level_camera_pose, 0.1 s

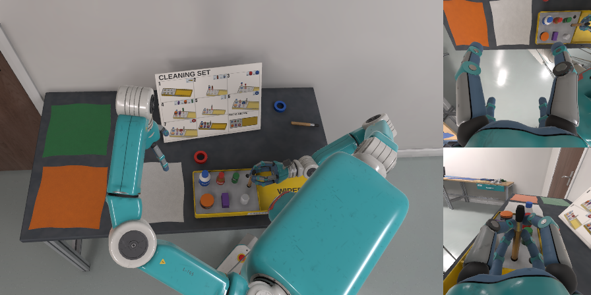R 217 1242 573, -98 0 -20, -15 65 74, 13, tips 0 -11 123, 19 0 123, 0 16 123, -14 0 123. L -131 865 463, 0 100 0, 66 0 75, 126, tips 0 73 123, 73 0 123, 0 -73 123, -73 0 123. Base. Camera 2167, 7 87 48, 100 -8 0
R554810393402500480485565574013t500500500i500500500m500500500r500500500 L467716366500600500566500575126t500500500i500500500m500500500r500500500 B500500500

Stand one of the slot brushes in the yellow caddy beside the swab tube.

R554811393402500480485565574000t500516491i478504487m499474483r523504486
